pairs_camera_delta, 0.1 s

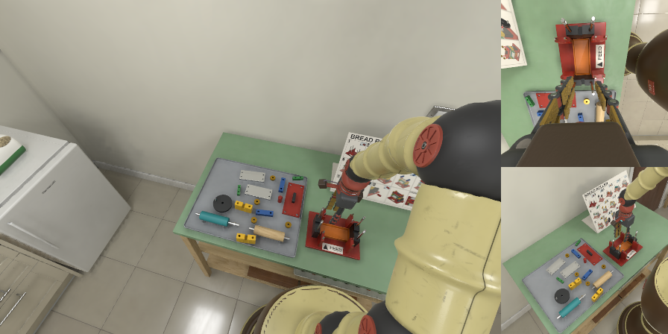R 310 174 859, 0 61 79, -25 76 -59, 46. Base. Camera 975, 0 -62 -79

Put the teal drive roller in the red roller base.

position x=-60 y=-6 z=+7 rotation rx=-0.2 ry=-0.4 rz=+0.2 grip=+1 | base forward=+0 left=+0 turn_left=+0.0
